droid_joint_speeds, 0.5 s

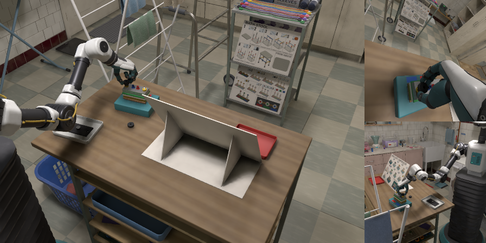R joints 46 9 71 -19 -89 40, 617 -379 130, -1 0 -100, 65 -76 -1, 20, tips 16 29 124, 24 64 125, 6 64 125, -10 40 63, -21 40 56. Torso joints 360. Base. Camera -614 -804 993, 75 11 -65, 14 -99 -1

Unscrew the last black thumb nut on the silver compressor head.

[0.02, 0.49, 0.06, 1.68, 0.07, -1.92, 0.95, -0.002, 0.002, 0.001, 0.000, 0.000, 0.000, 0.000, 0.000, 0.000, 0.000, 0.002, -0.009, -0.001, 0.000, -0.007, 0.000, 0.000, 0.000, 0.000]
